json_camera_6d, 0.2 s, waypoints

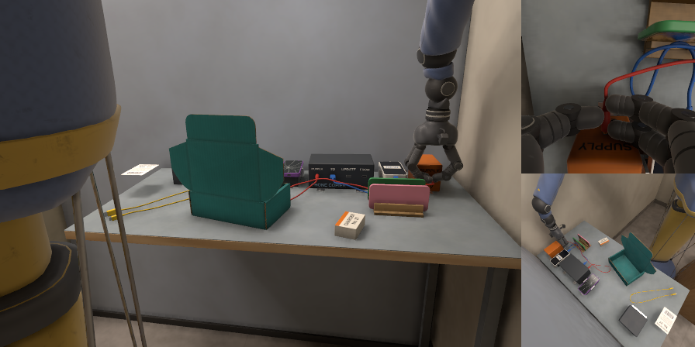R 492 21 1011, 5 95 32, -97 -4 25, 2, tips 0 -16 159, 15 7 161, -15 10 161. Base. Camera 400, -5 -95 -31
{"arm": {"position": [0.492, 0.021, 1.011], "rotation": [-0.243, 0.322, -0.915, -0.969, -0.035, 0.245], "gripper": 0.002, "thumb": [0.000, -0.016, 0.159], "index": [0.015, 0.007, 0.161], "middle": [-0.015, 0.010, 0.161]}, "base": [0.000, 0.000, 0.000]}

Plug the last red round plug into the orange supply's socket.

{"arm": {"position": [0.493, 0.020, 1.014], "rotation": [-0.247, 0.321, -0.914, -0.968, -0.036, 0.249], "gripper": 0.000, "thumb": [0.000, -0.009, 0.156], "index": [0.015, 0.001, 0.158], "middle": [-0.015, 0.004, 0.158]}, "base": [0.000, 0.000, 0.000]}
